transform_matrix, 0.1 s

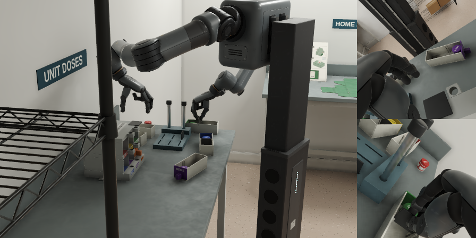R 390 -143 74, 7 5 -100, 90 42 8, 0, tips 17 39 123, 24 54 124, 6 54 124, -13 42 56. L 389 307 225, 0 0 -100, 83 55 0, 83, tips 17 3 124, 28 -96 124, 6 -96 125, -13 -41 67. Base. Camera -805 1634 771, 57 -76 -31, -80 -60 0
right matrix: -0.427 0.902 0.071 0.390 0.904 0.424 0.047 -0.143 0.013 0.084 -0.996 0.074; gripper: 0.000; thumb: 0.017 0.039 0.123; index: 0.024 0.054 0.124; middle: 0.006 0.054 0.124; ring: -0.013 0.042 0.056
left matrix: -0.551 0.835 -0.003 0.389 0.835 0.551 0.001 0.307 0.002 -0.002 -1.000 0.225; gripper: 0.083; thumb: 0.017 0.003 0.124; index: 0.028 -0.096 0.124; middle: 0.006 -0.096 0.125; ring: -0.013 -0.041 0.067
base: 0.000 0.000 0.000

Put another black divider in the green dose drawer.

right matrix: -0.426 0.902 0.071 0.390 0.905 0.424 0.048 -0.144 0.013 0.084 -0.996 0.058; thumb: 0.018 0.048 0.121; index: 0.024 0.050 0.123; middle: 0.006 0.050 0.122; ring: -0.013 0.042 0.057
left matrix: -0.551 0.835 -0.003 0.390 0.835 0.551 0.001 0.308 0.003 -0.002 -1.000 0.225; index: 0.028 -0.097 0.124; middle: 0.006 -0.097 0.125
